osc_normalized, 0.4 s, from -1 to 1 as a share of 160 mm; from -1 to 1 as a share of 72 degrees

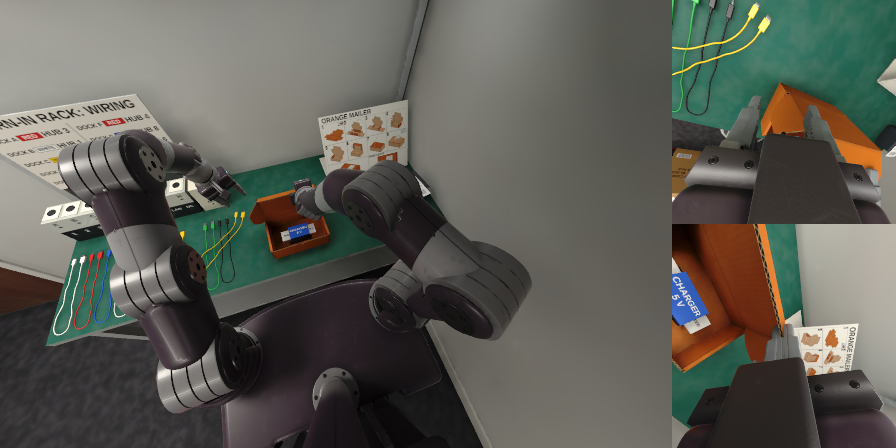R 502 -62 1050, 77 1 -64, 64 1 77, 2. L 561 165 1033, 14 -20 -97, 29 -93 23, 57. Base. Camera 5 -20 1654, 48 -16 -86, -32 -95 0

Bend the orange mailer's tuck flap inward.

[-0.065, 0.013, -0.122, 0.012, -0.248, 0.003, 1.00, 0.002, 0.001, -0.002, 0.000, 0.000, 0.000, -0.21, 0.000, 0.000, 0.000]
